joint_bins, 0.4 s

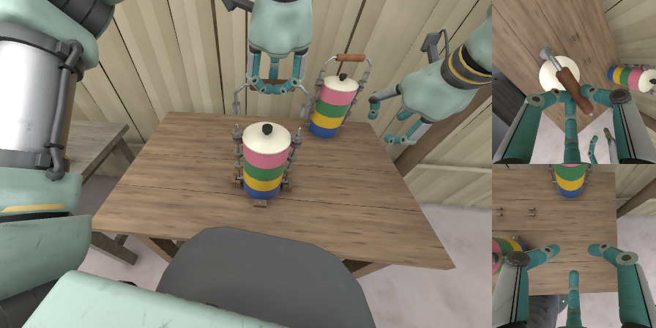R joints 111 49 -78 121 -133 121 -36, 487 -223 279, 48 0 -88, -36 -91 -20, 51, tips 0 -33 147, 29 17 146, -29 17 146. L joints 122 17 -78 101 -126 132 43, 453 36 353, 38 4 -93, 92 9 38, 13, tips 0 20 145, 5 -11 143, -6 -11 142. Torso joints 255. Base. Head 12 48. Camera 102 15 509, 65 14 -75, 21 -98 0

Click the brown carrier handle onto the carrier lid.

128 128 128 128 128 128 128 91 128 128 128 128 128 128 128 128 128 126 128 128 132 127 127 132 0 128 128 128 128 128 128 128 128 128 128 128 128 128 128 128
